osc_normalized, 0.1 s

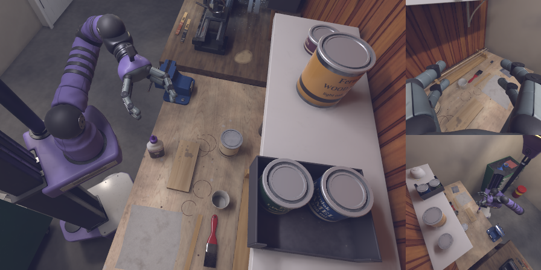R 306 -199 423, 0 -96 -29, -100 0 0, 91, tips 18 -53 147, 18 53 146, -18 53 147, -18 -53 147. Camera 181 -572 949, 30 38 -87, 84 -55 5

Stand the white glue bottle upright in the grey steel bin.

[-0.004, 0.103, -0.091, -0.025, 0.002, -0.056, -0.44, 0.000, 0.000, 0.000, 0.000, 0.000, 0.000, 0.000, 0.000, 0.000, 0.000, 0.000, 0.000]
